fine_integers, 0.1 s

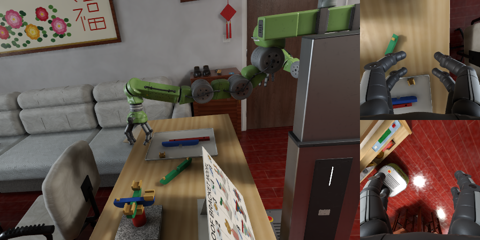R 634 41 250, 1 4 -100, 82 -58 -1, 126, tips 18 -74 147, 18 74 147, -18 74 147, -18 -74 147. L -37 812 212, -18 5 -98, 13 99 3, 52, tips 18 34 147, 18 -34 147, -18 -34 147, -18 34 147. Base. Camera -943 491 705, 91 11 -40, 7 -99 -12
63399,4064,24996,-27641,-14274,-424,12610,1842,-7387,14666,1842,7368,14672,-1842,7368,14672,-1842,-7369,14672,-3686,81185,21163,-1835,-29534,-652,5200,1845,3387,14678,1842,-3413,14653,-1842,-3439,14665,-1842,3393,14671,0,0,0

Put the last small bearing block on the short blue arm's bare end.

63483,4040,24947,-27636,-14267,-401,12610,1842,-7381,14668,1842,7363,14674,-1842,7363,14674,-1842,-7363,14674,-1764,80514,19484,-1230,-28966,-2827,4701,1845,3187,14678,1842,-3213,14653,-1842,-3239,14665,-1842,3193,14670,-10,-4,-3
